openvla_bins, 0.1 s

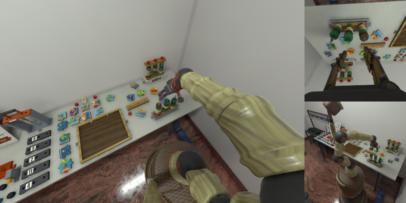R 90 -48 709, -20 20 96, -89 38 -26, 60. Base. Head -9 56. Camera 827, 0 -56 -83

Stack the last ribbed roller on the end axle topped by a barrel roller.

128 128 128 128 128 128 116 126 143 128 128 128
